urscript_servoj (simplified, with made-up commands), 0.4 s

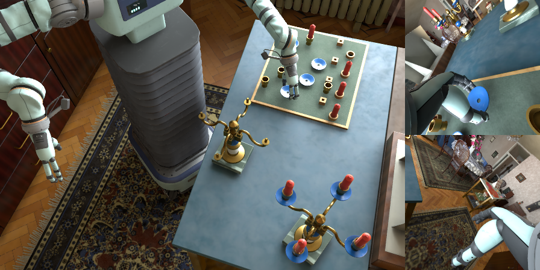R joints -29 90 31 125 84 -80 81, 359 -471 337, 0 0 -100, 90 -43 1, 81, tips 12 -8 104, 17 86 105, 4 87 105. L joints -1 36 -9 98 54 -60 11, 410 338 45, 0 0 -100, -96 27 0, 53, tips 13 -6 104, 20 -71 105, 5 -71 105. Torso joints 352. Base. Camera 986 -366 1258, -44 24 -87, 57 82 -6
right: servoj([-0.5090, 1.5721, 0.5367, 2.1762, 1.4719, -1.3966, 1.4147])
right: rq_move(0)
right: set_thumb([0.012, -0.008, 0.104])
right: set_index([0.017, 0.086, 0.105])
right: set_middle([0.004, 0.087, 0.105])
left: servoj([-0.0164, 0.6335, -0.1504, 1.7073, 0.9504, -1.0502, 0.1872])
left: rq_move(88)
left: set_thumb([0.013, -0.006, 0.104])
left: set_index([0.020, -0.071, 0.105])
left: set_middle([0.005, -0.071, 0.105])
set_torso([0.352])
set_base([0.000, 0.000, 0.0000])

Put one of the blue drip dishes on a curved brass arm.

right: servoj([-0.5088, 1.5725, 0.5372, 2.1756, 1.4728, -1.3968, 1.4143])
right: set_index([0.017, 0.087, 0.105])
left: servoj([0.0196, 0.7230, -0.0891, 1.9562, 1.0758, -1.3443, 0.4409])
left: rq_move(135)
left: set_thumb([0.013, -0.011, 0.104])
left: set_index([0.020, -0.069, 0.105])
left: set_middle([0.005, -0.069, 0.105])
set_base([0.000, 0.000, -0.0003])
